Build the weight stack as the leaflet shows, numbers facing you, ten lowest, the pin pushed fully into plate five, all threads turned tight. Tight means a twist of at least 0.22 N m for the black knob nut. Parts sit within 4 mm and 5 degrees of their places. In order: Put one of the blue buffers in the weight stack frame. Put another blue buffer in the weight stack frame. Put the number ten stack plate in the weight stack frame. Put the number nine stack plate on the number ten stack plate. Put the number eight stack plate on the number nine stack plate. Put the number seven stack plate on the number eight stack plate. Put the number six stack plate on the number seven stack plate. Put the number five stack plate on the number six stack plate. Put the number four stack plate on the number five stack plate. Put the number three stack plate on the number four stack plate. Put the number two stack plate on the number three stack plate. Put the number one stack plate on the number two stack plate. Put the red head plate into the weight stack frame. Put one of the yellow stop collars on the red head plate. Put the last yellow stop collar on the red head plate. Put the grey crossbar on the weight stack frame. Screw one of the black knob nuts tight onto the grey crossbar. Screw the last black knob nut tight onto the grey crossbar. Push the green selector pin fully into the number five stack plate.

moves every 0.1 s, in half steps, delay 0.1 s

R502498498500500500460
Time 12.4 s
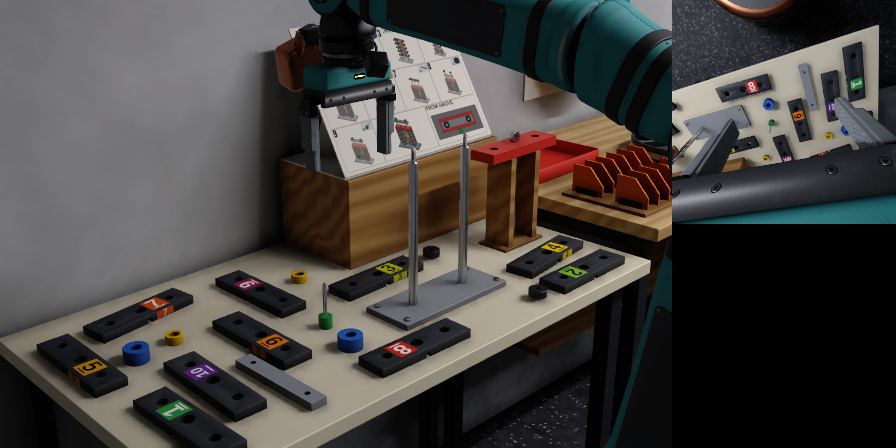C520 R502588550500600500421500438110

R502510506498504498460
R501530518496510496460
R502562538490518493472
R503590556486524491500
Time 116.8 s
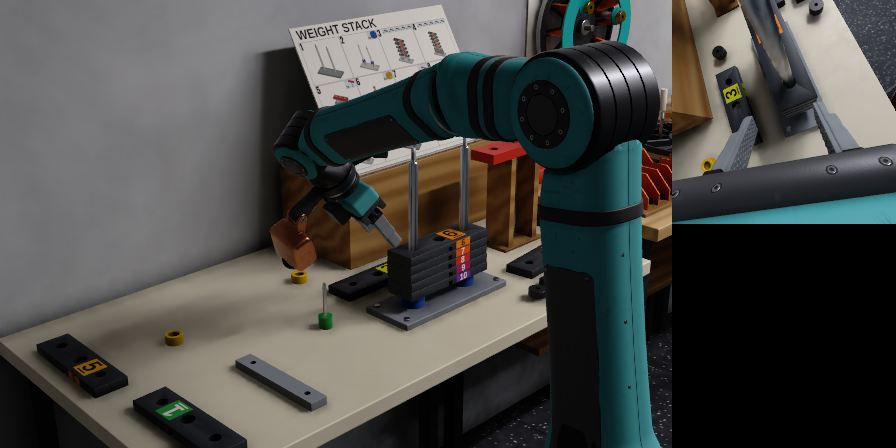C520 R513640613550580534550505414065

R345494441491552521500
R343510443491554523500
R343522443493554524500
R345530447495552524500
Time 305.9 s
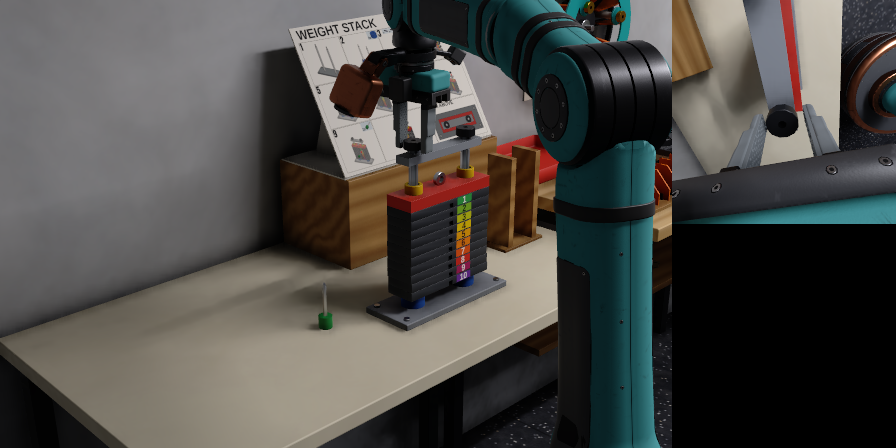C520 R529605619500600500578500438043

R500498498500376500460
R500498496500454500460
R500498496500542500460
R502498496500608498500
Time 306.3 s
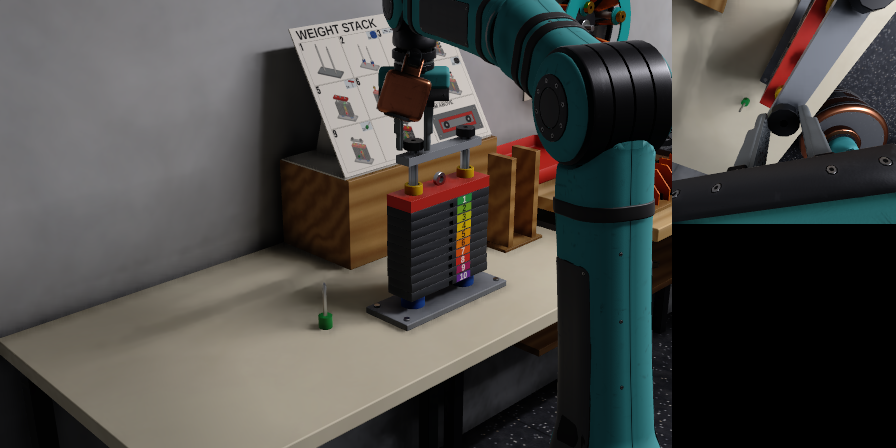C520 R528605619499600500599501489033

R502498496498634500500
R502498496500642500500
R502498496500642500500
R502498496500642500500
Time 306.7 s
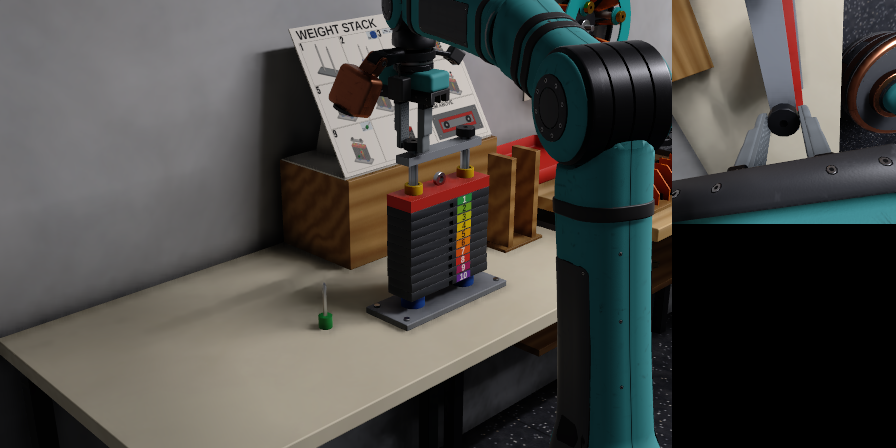C520 R528605619500600501564500423033

R502498496500642500500
R502498494500642500500
R502498494500642500500
R502498494500642500500
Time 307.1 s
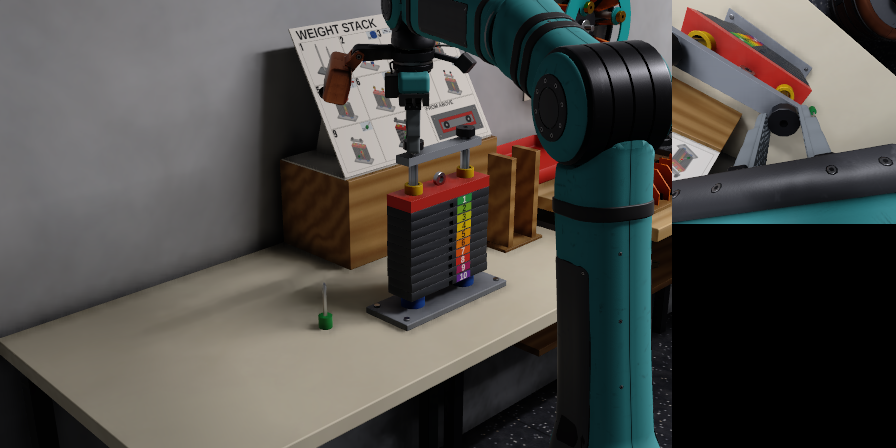C520 R528605619500600501486501401033

R502498494500642500500
R502498494500640500500
R502496494500640500500
R502496494500642500500
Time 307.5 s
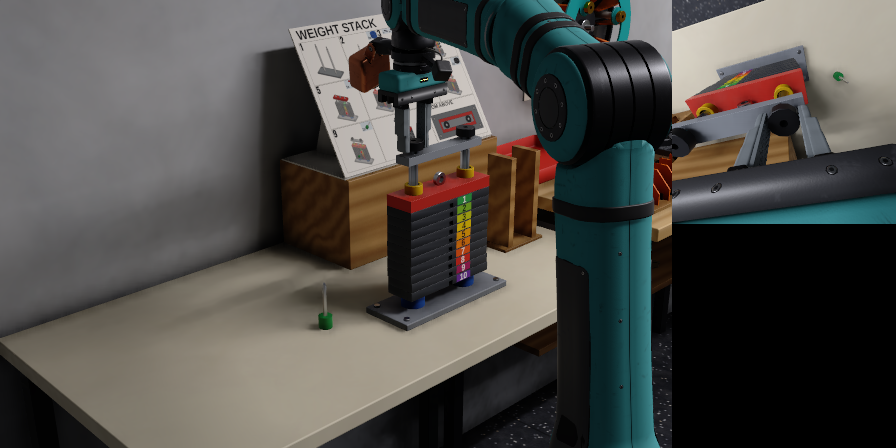C520 R528605619500600500418500443033

R502496492500642500500
R502496492500642500500
R502496492500642500500
R502496492500642500500
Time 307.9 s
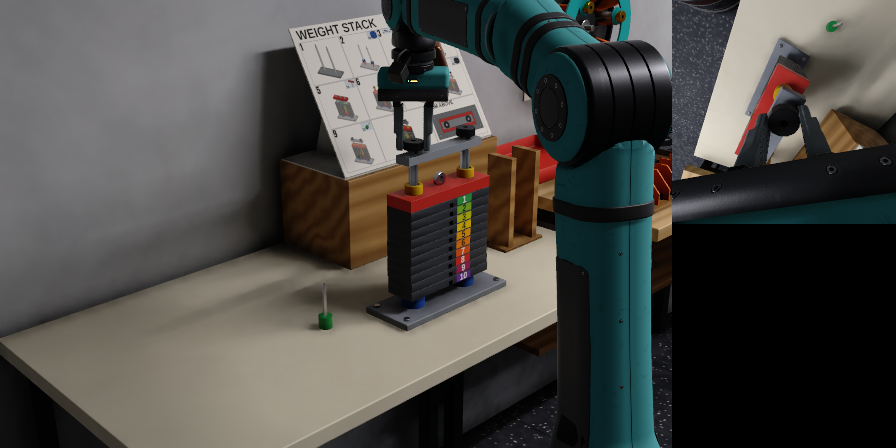C520 R528605619500600501403500523033

R500496492500642502500
R500496494500640502500
R500496494500640502500
R500496494500642502500
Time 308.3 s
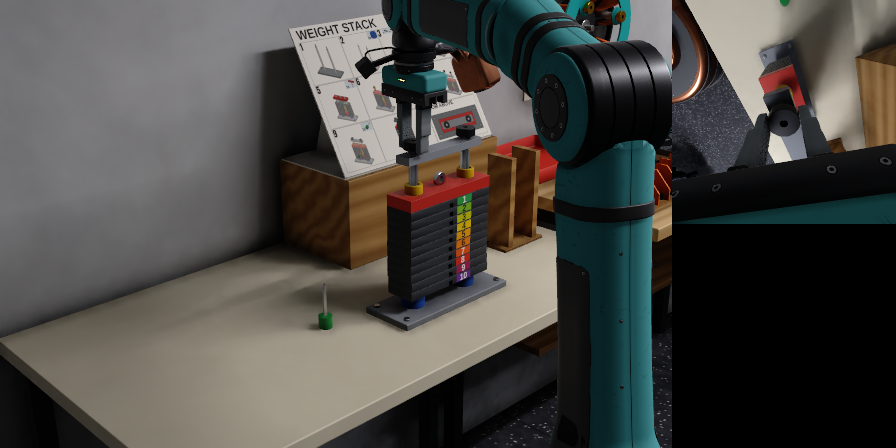C520 R528605619500600501451500587033

R500496494500642500500
R500496494500642500500
R500496494500642500500
R500496494500642502500
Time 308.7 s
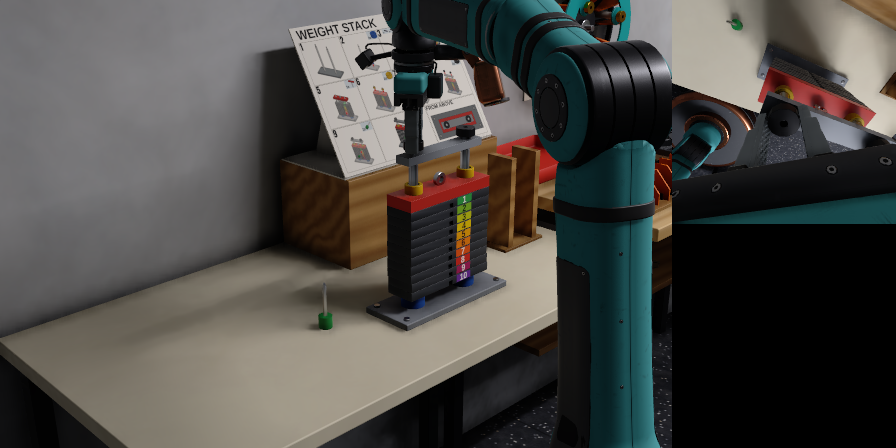C520 R528605619500600500532499595033

R500496494500634502500
R500496496500594502500
R500496496500550500500
hold
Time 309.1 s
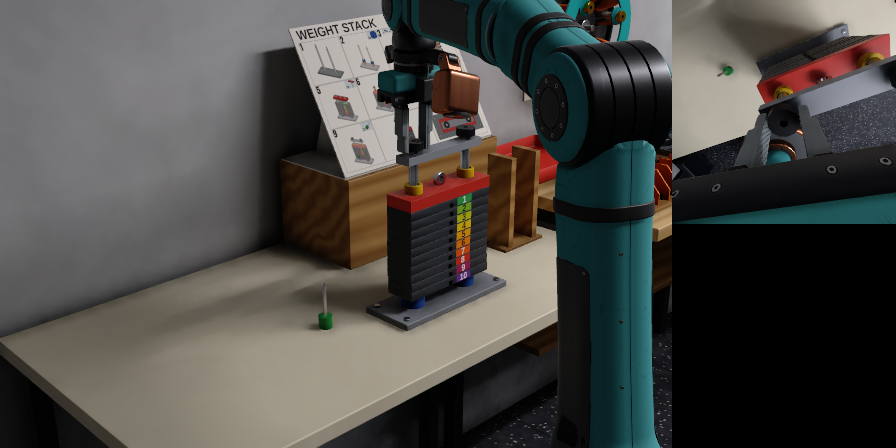C520 R528605619500600501585500552033

hold
hold
R500496496500456500510
R500496496500410500509
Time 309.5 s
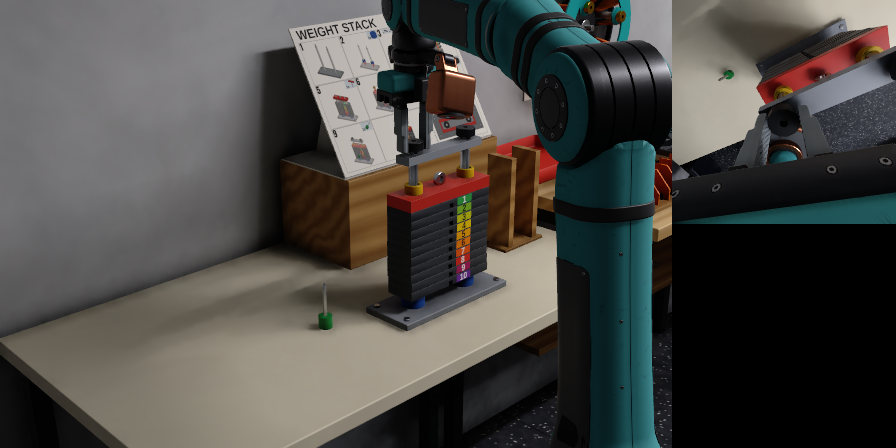C520 R528605619500600501587500550033

R500496496500374500500
R500498498500364500500
R500498498500362500500
R500498498500360498500
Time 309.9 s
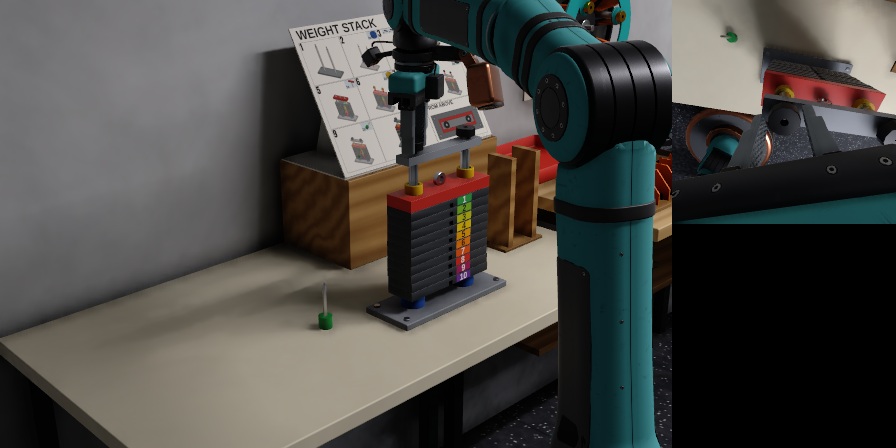C520 R529605619500600500533500595042

R500496496500360498500
R498496496500360500500
R500496496500362500500
R500498498502362500500
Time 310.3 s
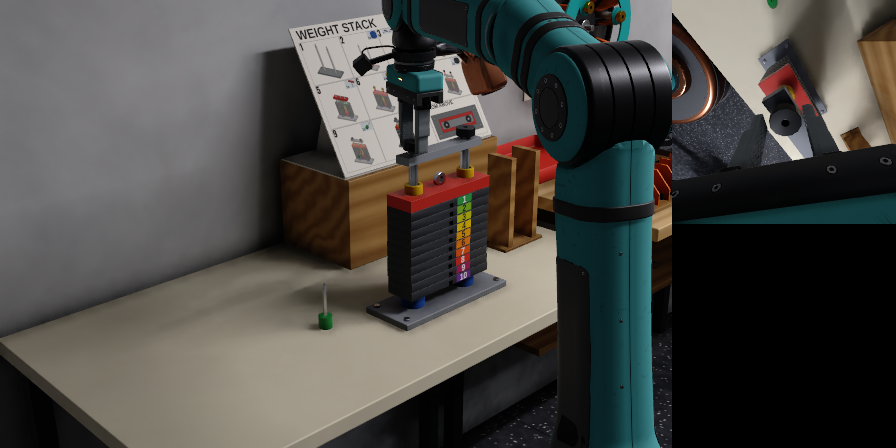C520 R528605619500600499452501588042

R500498498502362500500
R500498496502360500500
R500498496500360500500
R500498496500362500500
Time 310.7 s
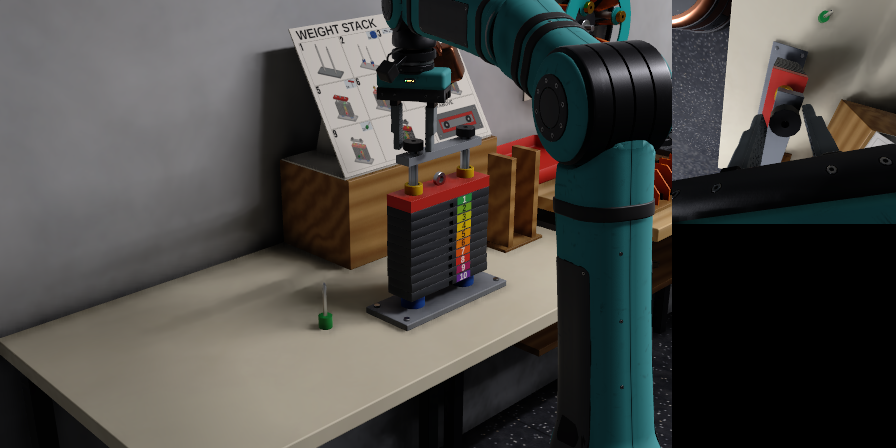C520 R528605619500600500403500523042

R500496498500362500500
R500496498500362500500
R500496498500362500500
R500498498500362502500
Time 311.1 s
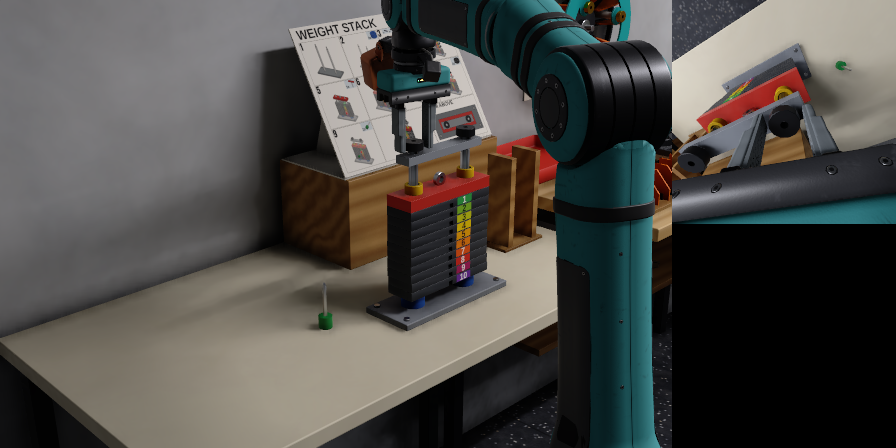C520 R528605619501600500417501444042

R500498498500360502500
R500498498500360500500
R500498496500360500500
R500498496500362500500
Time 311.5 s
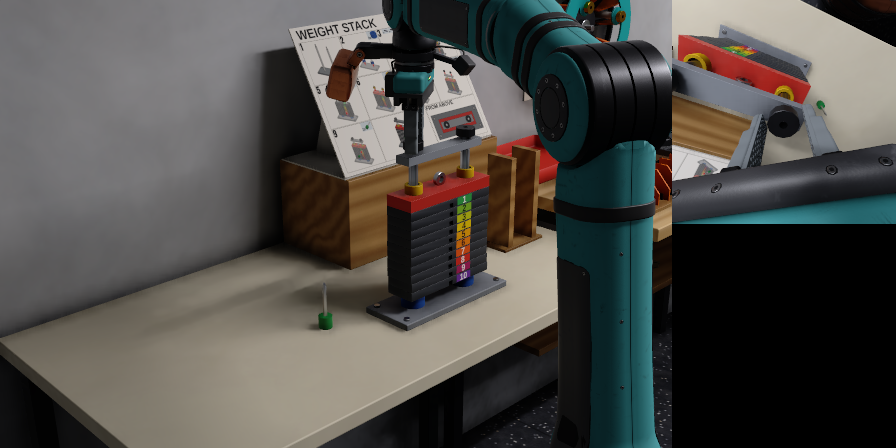C520 R528605619500600500486501401042

R500498498500362500500
R500496498500362500500
R498496498500362500500
R500496498498362498500
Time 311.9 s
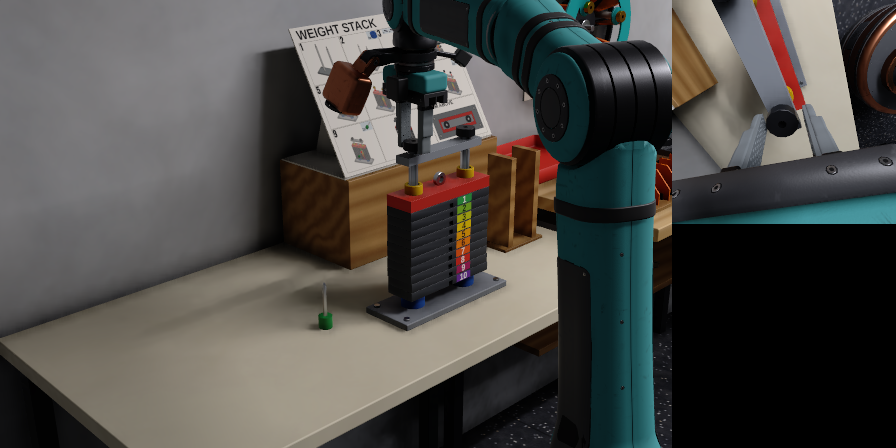C520 R529605619500600501564501423042

R500498498500360498500
R500498498500376498460
R500498496500454500460
R500498496498542500467
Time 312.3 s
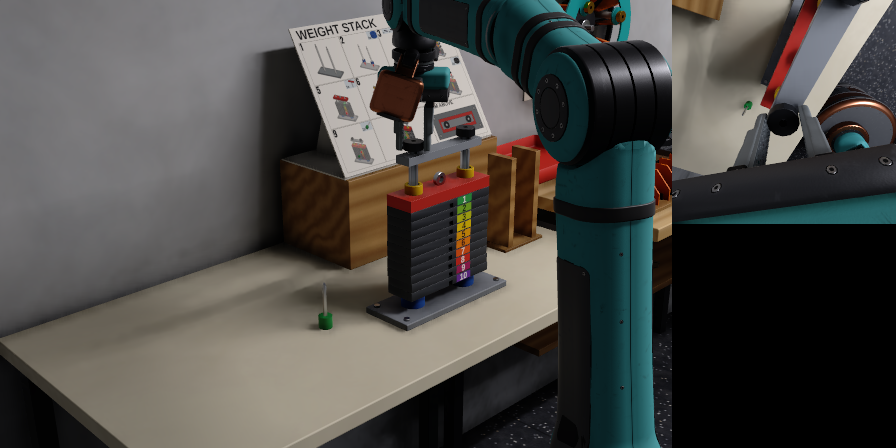C520 R528605619500600501599500490032

R502498496498608500500
R502496496500634500500
R502496496500642500500
R502496496500642500500
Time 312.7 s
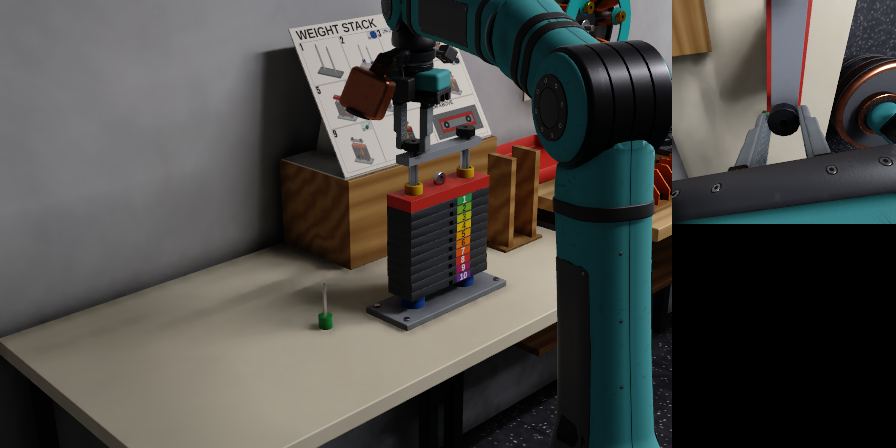C520 R528605619500600500579500438032

R502496496500642500500
R502496496500642500500
R502496494500642500500
R502496494500642500500
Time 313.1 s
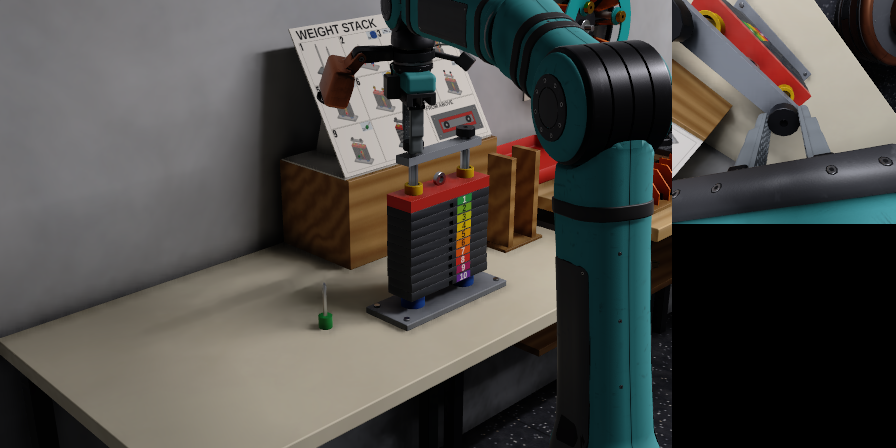C520 R528605619500600500507500400032

R502496494500642500500
R502496494500642500500
R502496494500642500500
R502496494500642500500
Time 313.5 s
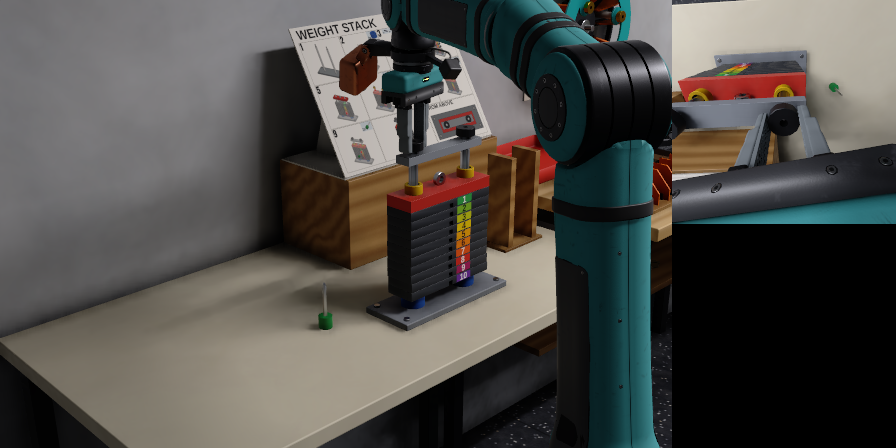C520 R528605619500600500431500428032

R502496494500642500500
R502496492500642500500
R502496492500642500500
R502496492500640500500
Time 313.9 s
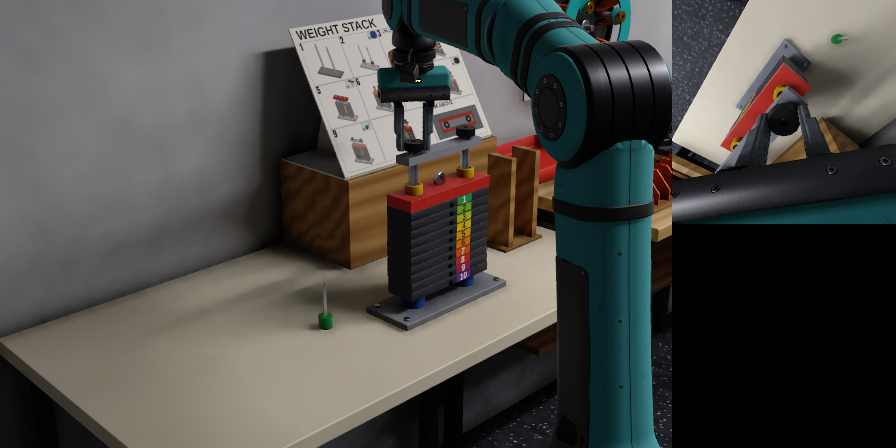C520 R528605619500600500400500503032

R502496492500640500500
R500496492500642500500
R500496492500642500500
R500496494500642500500
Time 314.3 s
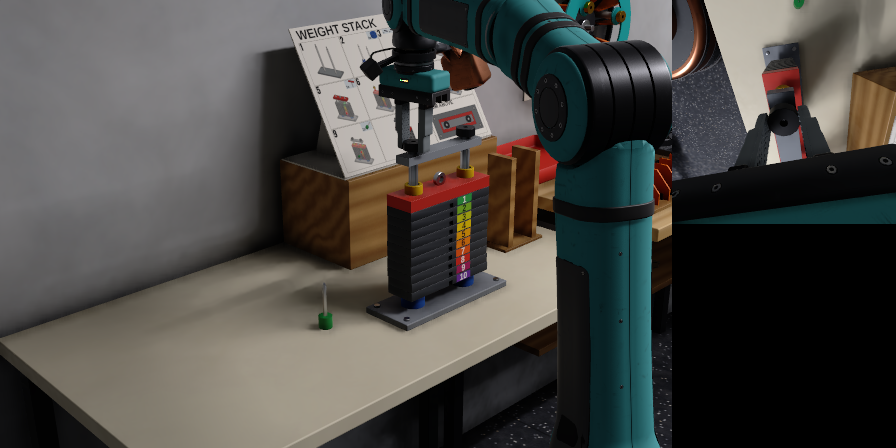C520 R528605619500600500435500576032

R500496494500642500500
R500496494500642500500
R500496494500642500500
R500496494500640500500
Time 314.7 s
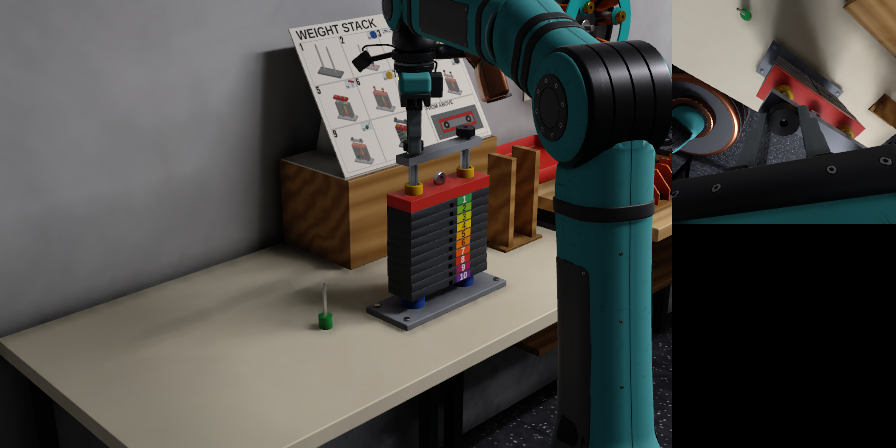C520 R528605619500600500513500599032

R500496494500640500500
R500496496500634500500
R500494496500596500500
R500494496500552500500
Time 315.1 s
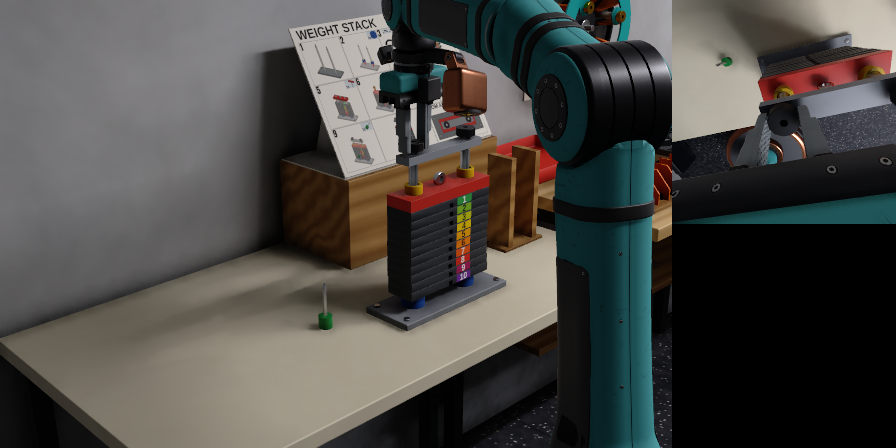C520 R528605619500600500580500560032

hold
hold
hold
R500494496500458500510
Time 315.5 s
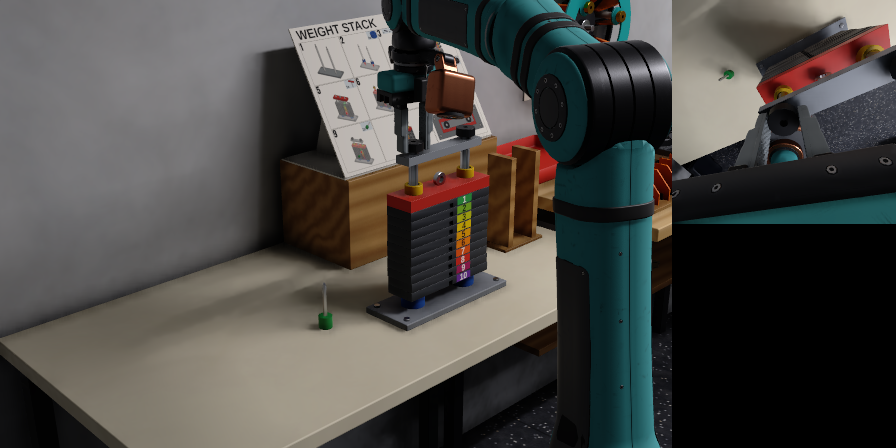C520 R528605619500600500587500549032

R500494496500414500500
R500494496500380500500
R500498498500370500500
R500500498500368500500
